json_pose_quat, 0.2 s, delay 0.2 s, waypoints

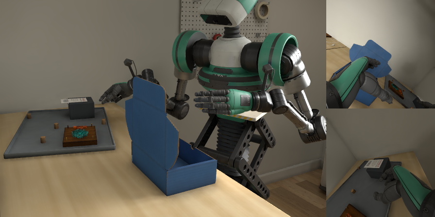R 399 -403 110, 74 -35 -58, -44 -90 -2, 22, tips 15 21 125, 16 72 125, 6 44 74, -10 40 66, -22 39 60. L 407 124 211, 20 -97 -15, -96 -16 -22, 96, tips 15 12 123, 21 -106 124, 4 -106 125, -13 -107 122, -28 -104 102. Base. Camera 1221 654 430, -73 -63 -26, -66 75 1
{"right": {"position": [0.399, -0.403, 0.110], "rotation": [0.096, 0.864, -0.204, 0.451], "gripper": 0.022, "thumb": [0.015, 0.021, 0.125], "index": [0.016, 0.072, 0.125], "middle": [0.006, 0.044, 0.074], "ring": [-0.010, 0.040, 0.066], "little": [-0.022, 0.039, 0.060]}, "left": {"position": [0.407, 0.124, 0.211], "rotation": [0.351, 0.529, -0.544, 0.548], "gripper": 0.096, "thumb": [0.015, 0.012, 0.123], "index": [0.021, -0.106, 0.124], "middle": [0.004, -0.106, 0.125], "ring": [-0.013, -0.107, 0.122], "little": [-0.028, -0.104, 0.102]}, "base": [0.000, 0.000, 0.000]}

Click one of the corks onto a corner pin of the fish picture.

{"right": {"position": [0.386, -0.373, 0.066], "rotation": [0.092, 0.892, -0.202, 0.394], "gripper": 0.013, "thumb": [0.015, 0.024, 0.125], "index": [0.016, 0.071, 0.125], "middle": [0.007, 0.044, 0.074], "ring": [-0.011, 0.040, 0.066], "little": [-0.021, 0.040, 0.061]}, "left": {"position": [0.406, 0.124, 0.211]}, "base": [0.000, 0.001, 0.000]}
